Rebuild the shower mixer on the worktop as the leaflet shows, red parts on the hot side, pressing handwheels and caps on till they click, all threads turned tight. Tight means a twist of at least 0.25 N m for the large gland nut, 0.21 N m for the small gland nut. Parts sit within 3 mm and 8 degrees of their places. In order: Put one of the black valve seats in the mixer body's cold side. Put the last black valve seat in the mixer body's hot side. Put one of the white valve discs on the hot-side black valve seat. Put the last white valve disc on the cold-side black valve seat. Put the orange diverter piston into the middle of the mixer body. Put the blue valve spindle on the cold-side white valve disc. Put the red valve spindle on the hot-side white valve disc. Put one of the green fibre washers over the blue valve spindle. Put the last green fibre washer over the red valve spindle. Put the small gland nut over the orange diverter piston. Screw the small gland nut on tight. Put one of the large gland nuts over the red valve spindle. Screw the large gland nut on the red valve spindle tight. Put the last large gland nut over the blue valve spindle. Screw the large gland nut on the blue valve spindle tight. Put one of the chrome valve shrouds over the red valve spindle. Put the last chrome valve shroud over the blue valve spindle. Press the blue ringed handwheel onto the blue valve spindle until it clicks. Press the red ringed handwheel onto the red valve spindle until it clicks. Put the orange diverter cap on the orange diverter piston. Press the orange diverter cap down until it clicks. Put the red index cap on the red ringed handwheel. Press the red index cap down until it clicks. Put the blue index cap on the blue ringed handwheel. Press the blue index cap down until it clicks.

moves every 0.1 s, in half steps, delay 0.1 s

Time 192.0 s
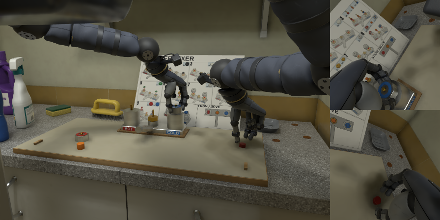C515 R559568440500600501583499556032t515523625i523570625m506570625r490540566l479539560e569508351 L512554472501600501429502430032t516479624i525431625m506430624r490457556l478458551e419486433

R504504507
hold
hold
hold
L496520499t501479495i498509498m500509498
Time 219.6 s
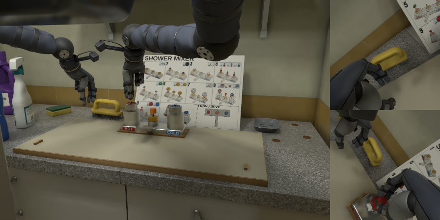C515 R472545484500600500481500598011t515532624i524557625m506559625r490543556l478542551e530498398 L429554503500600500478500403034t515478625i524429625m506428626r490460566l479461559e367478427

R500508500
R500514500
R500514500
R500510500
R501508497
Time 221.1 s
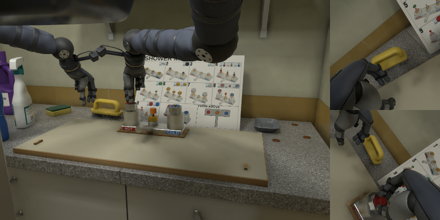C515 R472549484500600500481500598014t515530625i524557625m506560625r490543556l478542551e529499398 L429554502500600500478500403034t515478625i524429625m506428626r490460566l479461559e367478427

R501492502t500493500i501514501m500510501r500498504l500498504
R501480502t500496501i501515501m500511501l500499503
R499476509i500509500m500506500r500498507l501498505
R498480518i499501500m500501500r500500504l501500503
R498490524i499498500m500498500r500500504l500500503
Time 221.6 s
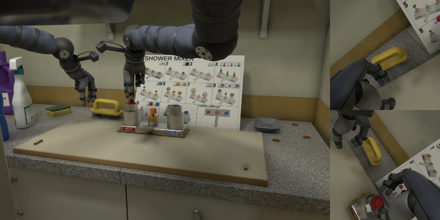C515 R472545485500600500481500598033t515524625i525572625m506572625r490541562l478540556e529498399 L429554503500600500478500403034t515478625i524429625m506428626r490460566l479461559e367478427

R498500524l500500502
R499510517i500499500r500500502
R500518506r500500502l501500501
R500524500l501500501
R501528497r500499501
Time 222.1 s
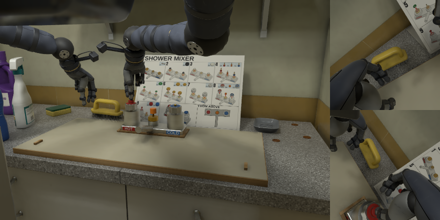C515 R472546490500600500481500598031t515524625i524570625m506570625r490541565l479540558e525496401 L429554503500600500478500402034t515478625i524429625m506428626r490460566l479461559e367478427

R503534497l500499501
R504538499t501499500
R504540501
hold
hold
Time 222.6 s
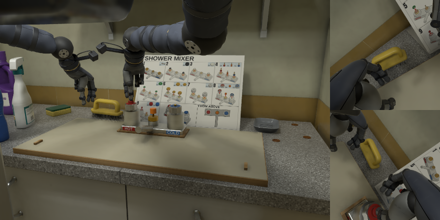C515 R471547490499600500480500598031t513524624i524570625m506570625r490540566l478539559e524495401 L429553502500600500478500403034t515478625i524429625m506428626r490460566l479461559e367478427

Rt503500501
R506536498
R506524498
R506508498t504500501
R504494499t503499501
R502484499
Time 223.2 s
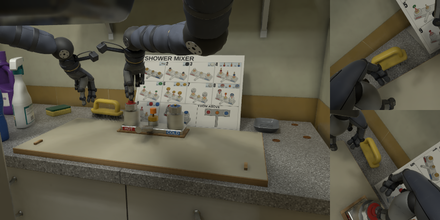C515 R472546489500600499481501598030t516525624i524570625m506570625r490540566l478539559e524496401 L429554502500600500478500402034t515478625i524429625m506428626r490460566l479461559e367478427

R499484498t500499500
Rt498500500
R501498497
hold
hold
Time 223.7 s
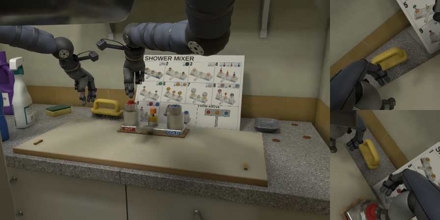C515 R472544489500600500481500598031t515524625i524570625m506570625r490540566l478539559e525496401 L429553502500600500478500402034t515478625i524429625m506428626r490460566l479461559e367478427

hold
hold
R499498498 L499498498
R500498500e506502506 Le496504501
Re509510508 L500498500e494510502
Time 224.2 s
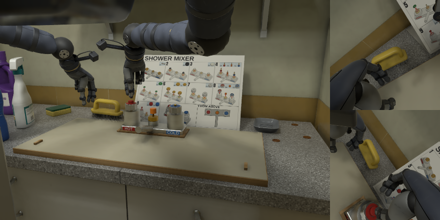C515 R472544489500600500481500598031t515524625i524570625m506570625r490540566l478539559e526496401 L429553502500600500478500403034t515478625i524429625m506428626r490460566l479461559e367478427

Re508518506 Le492514503
R500496500e506522506 Le492516501
Re506524506 Le492520501
Re504526507 Le492522501
Re505526509 Le492522501
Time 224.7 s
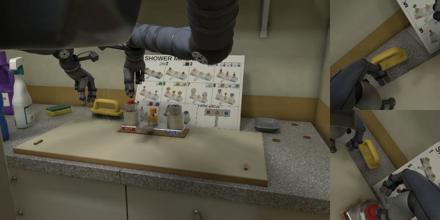C515 R472544489500600500481500598031t515524625i524570625m506570625r490540566l478539559e528500403 L429553503500600500478500403034t515478625i524429625m506428626r490460566l479461559e365482428

Re505524509 Le492522503
R500500500e504524507 Le492520503
R500502500e503522508 Le494518502
Re502516506 L500502500e496516501
Re501512504 Le498512501
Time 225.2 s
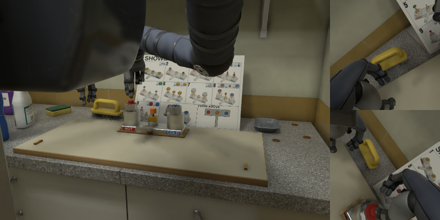C515 R472544489500600500481500598031t515524625i524570625m506570625r490540566l478539559e529507405 L429553503500600500478500403034t515478625i524429625m506428626r490460566l479461559e363488428

hold
hold
hold
L501502497
hold
hold
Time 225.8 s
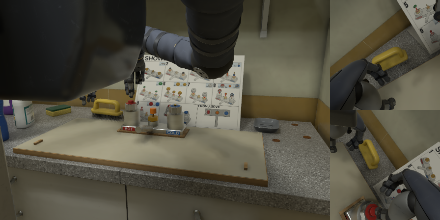C515 R472544489500600500481500598031t515524625i524570625m506570625r490540566l478539559e529509405 L429553503500600500478500403034t515478625i524429625m506428626r490460566l479461559e362489428

R515500495500502500500 L500484500500504500500t500498500i500501500m500501500
R535498490500506500500 L500462500500510500500m500502500
R557496483500512500500 L500436500500520500500
R576494474500516500500 L504418499500528500500
R590492472500516500500 L520410497500530500500
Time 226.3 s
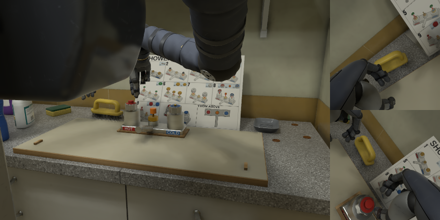C515 R479544487500600500486500599031t515524625i524570625m506570625r490540566l478539559e534510403 L429546503500600500470500405031t515476625i524430625m506430626r490460566l479461559e360486428

R597492469500516500500 L542416492500532500500
R602494470498518501500 L573444490500532500500
R602494470498518501500e569504462 L597478486500532500500
R600494470500518500500e569498460 L609496484500532500500e561500536
R600494470500518500500 L609500486500532500500e567498534
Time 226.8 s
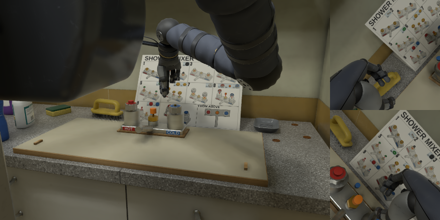C515 R505542479500600500502500600031t515524625i524570625m506570625r490540566l478539559e553513393 L444529500500600500443500418030t515476625i524430625m506430626r490460566l479461559e365481432

R600492470500518500500 L607498485500532500500
R599492468497516499500 L606500483500530500500
R599492468497516499500 L607500485502530499500
R599494468500518500500 L605508485502532499500
R600494470500518500500 L590534486500532500500
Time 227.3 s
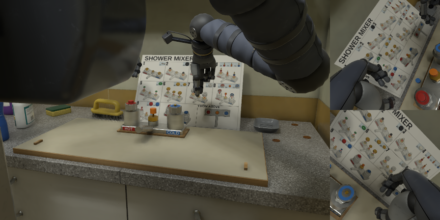C515 R532540471500600500518500598031t515524625i524570625m506570625r490540566l478539559e569512380 L473529496500600500421500438030t515476625i524430625m506430626r490460566l479461559e386482440

R598494471500518500500 L570562489500530500500
R584498474500518500500 L536588494500530500500e547544495
R566504477500516500500 L510602499499532498500e532548489
R542512488499510498500 L496610501501532497500
R520516495499506498500 L496606501502532499500
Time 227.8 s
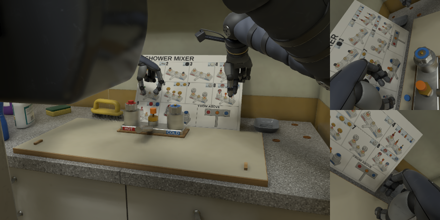C515 R557539463499600500535500594031t515524625i524570625m506570625r490540566l478539559e579510367 L489547494499600500406499465030t515476625i524430625m506430626r490460566l479461559e402491441

R508512497 L498588501500532500500
L500566500500530500500
L501540497502522499500
L499518498502512499500
hold
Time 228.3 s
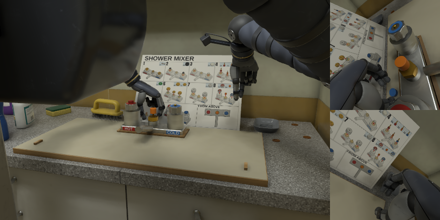C515 R560541462500600500537500593031t515524625i524570625m506570625r490540566l478539559e580510365 L489569494500600500400500492030t515476625i524430625m506430626r490460566l479461559e415502436

L498500501
R498500501
hold
L500502500t500495500i500504500m500505500
L500512500t500494500i500505500
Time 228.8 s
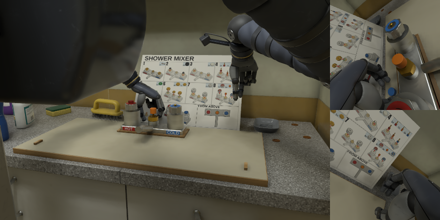C515 R559541462500600500537500593031t515524625i524570625m506570625r490540566l478539559e580510366 L489569494500600500400500493030t515476625i524430625m506430626r490460566l479461559e415502436

L500522500t500494500i500505500m500506500
L500520500t499495500i500505500m500506500
L500514500501500502500t499495500i500505500m500506500
L500508500t500494500i500505500m500506500
Lt500499500i500506500m500501500
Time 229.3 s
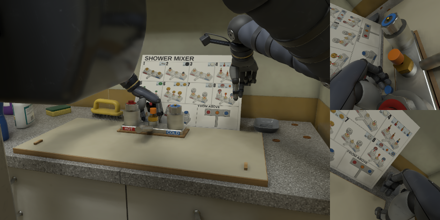C515 R559541462500600500537500593031t515524625i524570625m506570625r490540566l478539559e580510366 L489573494500600500400500493014t515468625i524438626m506439626r490460566l479461559e418503435

Lt500496499i499502500m500502499
Lt501491497i499503499m500504498r500500499l500500499
Lt501487496i499504498m500506497r500500497l500500497
Lt502485495i499505497m500506497
Lt501487496i499506498r500500497l501500497
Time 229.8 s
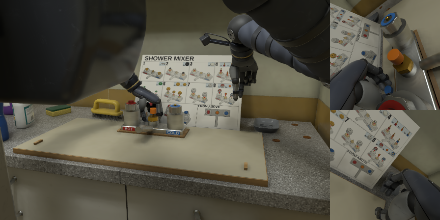C515 R559541462500600500537500593031t515524625i524570625m506570625r490540566l478539559e580510366 L489573494500600500400500493011t515467625i524439626m506441626r490460564l479461558e419503435

Lr500500497
L500492500500498500500l501499498
L500478500500494500500r500500497l500500498
L500458500500488500500
L498442501500482500500r500499497l500500498e453474516
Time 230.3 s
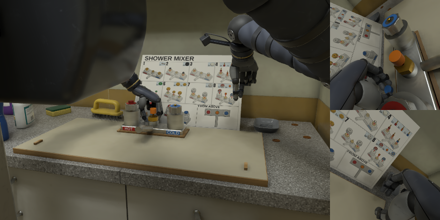C515 R559541462500600500537500593031t515524625i524570625m506570625r490540566l478539559e580510366 L489571494499600500400499491011t515466625i524439626m506441625r490460560l479460554e416503436

L498420501499480498500e450460519
L499406498499482498500
L501400497500482500500r499499499l500499499
L503400497500480500500
L513404487498480501500
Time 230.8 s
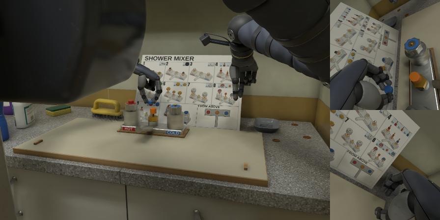C515 R559541462500600500537500593031t515524625i524570625m506570625r490540566l478539559e580510366 L489549494500600501403500474011t515466625i524439626m506441625r490459557l479460552e404493440

L529412473498480501500r500499499l500499499e491450510
L546430455500480500500e506454511
L560446441500480500500
L567456435498480501500
L567466437498480501500
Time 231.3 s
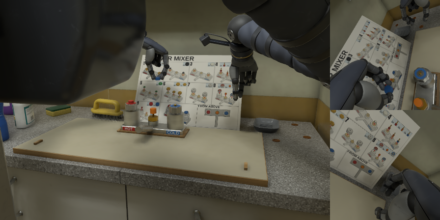C515 R559541462500600500537500593031t515524625i524570625m506570625r490540566l478539559e580510366 L498528485500600501410500456011t515466625i524439626m506441625r490458556l478459551e403481443

L557506445500482500500
L543546458500482500500
L522570478499480498500
L506578494499480498500e513532494
L499568498500480500500e508528493
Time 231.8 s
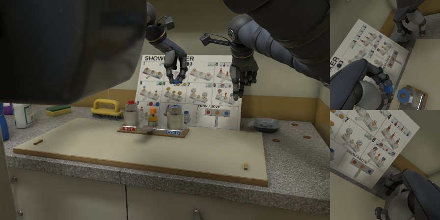C515 R559541462500600500537500593031t515524625i524570625m506570625r490540566l478539559e580510366 L511533472499600500420499440011t515466625i524439626m506441625r490458556l478459551e412483443

L498550501500482500500
L499530498500486500500
L500514500
L500504500500498500500
Li498507497m500505498r500499500
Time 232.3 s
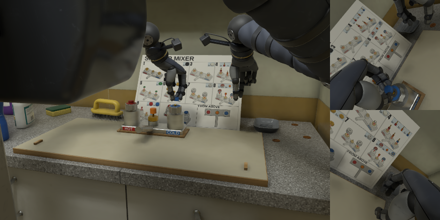C515 R559541462500600500537500593031t515524625i524570625m506570625r490540566l478539559e580510366 L511545472499600500429499430011t515466625i524439626m506441625r490458556l478459551e414488441

hold
hold
L497502499
L497504497502500499500
L497508497
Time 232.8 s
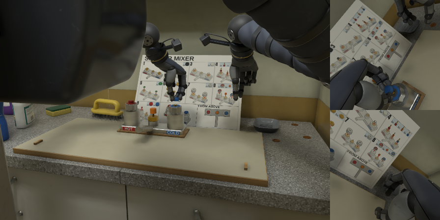C515 R559541462500600500537500593031t515524625i524570625m506570625r490540566l478539559e580510366 L511545472500600500429499430011t515466625i524439625m506441625r490457556l478459551e414488441

L497510499
L498514501
L500514500
L500510500
L500506500
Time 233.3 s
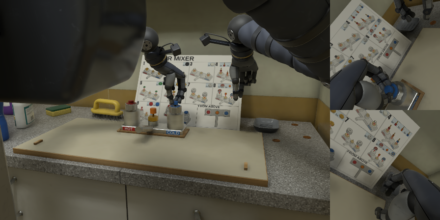C515 R559541462500600500537500593031t515524625i524570625m506570625r490540566l478539559e580510366 L511548472500600501429500430011t515466625i524439625m506441625r490457556l478459551e414490441

L500504500
hold
hold
L500502500t501491498i499505499m500504499
Lt500497499i500502499m500501499
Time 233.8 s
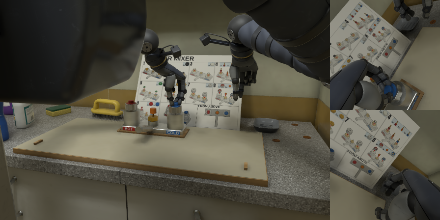C515 R559541462500600500537500593031t515524625i524570625m506570625r490540566l478539559e580510366 L511549472500600501429500430011t515466625i524439625m506441625r490457556l478459551e414491441

Lt500501500i500499500m500499500
Lt500502500i500498500m500498500
Lt500503500i500496500m500497500
Lt500504500i500495500m500495500
L500492500t500508499i500489500m500489500r500501502l500500503
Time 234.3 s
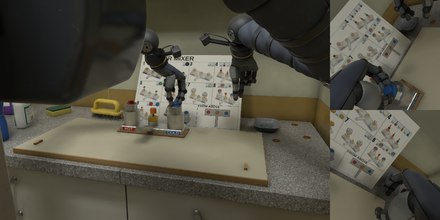C515 R559541462500600500537500593031t515524625i524570625m506570625r490540566l478539559e580510366 L511549472500600501429500430015t515469625i524438625m506439625r490457556l478459551e414491440

L500480500i500489500m500489500r500502506l500501503
L506476506t500504500i500496500m500494500r500501504l501502506
L513482514i500502500m500500501l500501503
L522490520m500502500r500500502l500500503
L524498519l500500502
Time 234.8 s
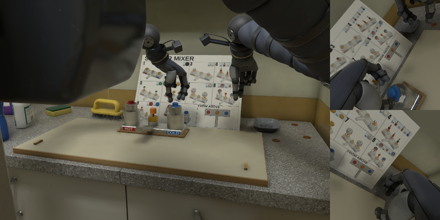C515 R559541462500600500537500593031t515524625i524570625m506570625r490540566l478539559e580510366 L512545473500600500429500430033t514477624i524428625m506428625r490459561l478460556e415489441

L515510512r500500502
L504518505r500500502l501500501
L500522500r500500502l501500501
L497528499r500500502e501508497
L498532501t501499500l500501501
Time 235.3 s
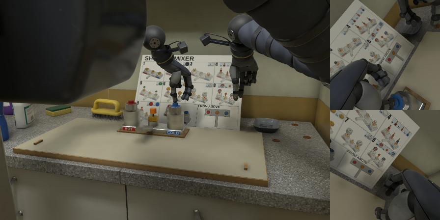C515 R559541462500600500537500593031t515524625i524570625m506570625r490540566l478539559e580510366 L516547476500600500429500430032t515477625i524430625m506430625r490459564l479460559e420490440

L497538503r500501501
Lr500501501
hold
hold
L497524503t502507501i500494500m500494500
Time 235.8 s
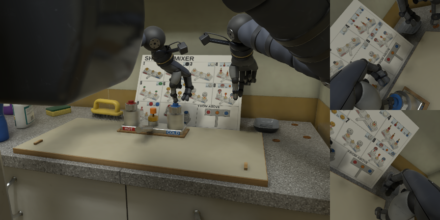C515 R559541461500600501537499593031t515524625i524570625m506570625r490540566l478539559e580510366 L516547476500600500429500430030t514475624i524430625m506430625r490460566l478461560e421489440

L497510503t503518501i500486500m500486500
L498494505t503522501m500487500
L494482500t502523500i500492500
L482478498501498497500t500509499
L468484498501494497500t499497500
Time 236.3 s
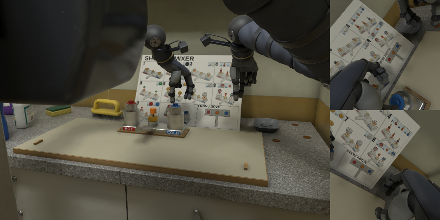C515 R560542463500600500537500593031t515524625i524570625m506570625r490540566l478539559e580510366 L515545476499600500429499430063t517495625i524417625m506416625r490460566l478461560e419489441

L446488502500490500500t498494500
L429488501500486500500t499495500e435488507
L417486503500482500500
L408484502500482500500
L403480501500484500500
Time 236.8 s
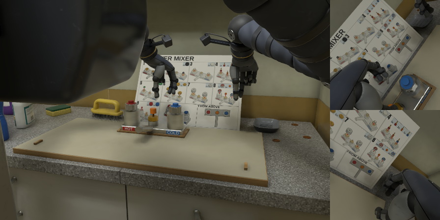C515 R559541462500600500537500593031t515524625i524570625m506570625r490540566l478539559e580510366 L500541477500600501437500422061t515492624i524416625m506416625r490460566l478461560e404486442

L403480501498484501500e416488490
L405482501498482501500e420482487
L408482502498482501500
L406482503501484502500
L405480501501484502500
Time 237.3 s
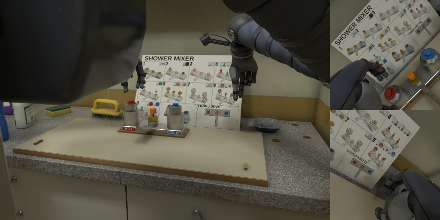C515 R559541462500600500537500593031t515524625i524570625m506570625r490540566l478539559e580510366 L473536477500600500451500413061t515491624i524416625m506416625r490460566l478461560e381483439

L405482501498484501500
L408484502498484501500e430482467
L418490502500482500500e438482468
L433496502500484500500
L458508500498490501500
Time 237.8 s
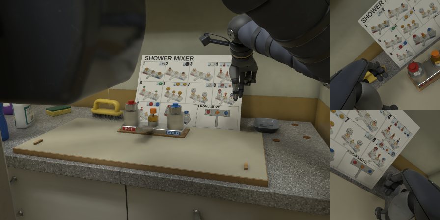C515 R559541462500600500537500593031t515524625i524570625m506570625r490540566l478539559e580510366 L448532477500600501465501406061t515491624i524416625m506416625r490460566l478461560e362480430

L481514500498494501500
L494512500
hold
hold
hold
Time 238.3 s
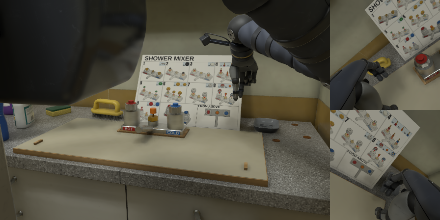C515 R559541462500600500537500593031t515524625i524570625m506570625r490540566l478539559e580510366 L442534477500600500470500404061t515491624i524416625m506416625r490460566l478461560e358480427

hold
hold
hold
hold
hold
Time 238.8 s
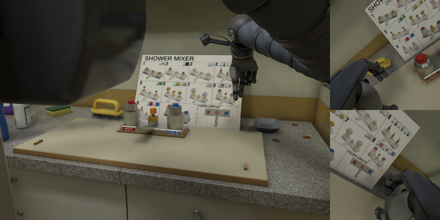C515 R559541462500600500537500593031t515524625i524570625m506570625r490540566l478539559e580510366 L442534477500600500470500404061t515491624i524416625m506416625r490460566l478461560e358480428

L500500500
